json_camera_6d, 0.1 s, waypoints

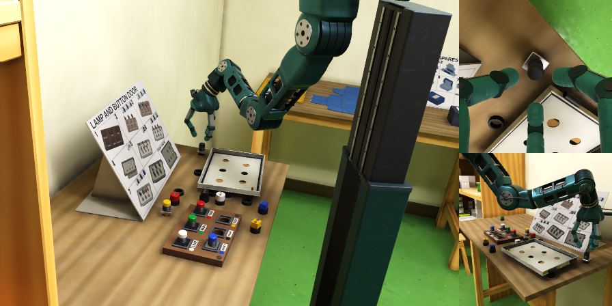R -94 -68 1608, -9 90 42, 100 8 5, 41, tips 0 -28 152, 25 14 153, -25 14 153. Base. Camera 696, 9 -90 -42
{"arm": {"position": [-0.094, -0.068, 1.608], "rotation": [-0.014, -0.425, 0.905, 0.996, 0.076, 0.051], "gripper": 0.041, "thumb": [0.000, -0.028, 0.152], "index": [0.025, 0.014, 0.153], "middle": [-0.025, 0.014, 0.153]}, "base": [0.000, 0.000, 0.000]}

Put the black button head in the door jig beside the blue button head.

{"arm": {"position": [-0.095, -0.059, 1.612], "rotation": [-0.019, -0.425, 0.905, 0.996, 0.076, 0.056], "gripper": 0.031, "thumb": [0.000, -0.023, 0.152], "index": [0.020, 0.011, 0.153], "middle": [-0.020, 0.011, 0.153]}, "base": [0.000, 0.000, 0.000]}
